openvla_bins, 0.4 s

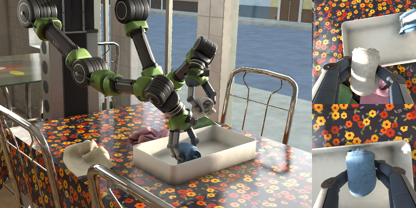R 96 168 1484, 14 99 3, -79 13 -60, 24, tips 0 -22 146, 12 19 146, -12 19 147. L 179 13 1700, 25 96 -14, -90 18 -40, 20, tips 0 18 145, 12 -18 146, -12 -19 147. Base. Camera 1391, 2 -96 -26

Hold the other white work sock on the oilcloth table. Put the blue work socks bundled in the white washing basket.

129 141 130 130 128 129 43 128 128 128 128 128 128 128 128 128 128 128 128 128 128 128 37 128 128 128 128 128 128 128 128 128 128 128 128
